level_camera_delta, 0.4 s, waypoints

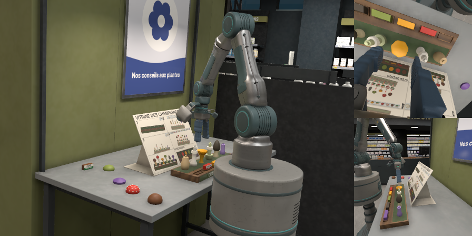R 133 412 1789, -2 100 -2, -56 -3 -83, 66. Base. Camera 569, 1 17 98, 100 -7 0

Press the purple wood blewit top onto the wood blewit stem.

R376505405498500501500 B500500500
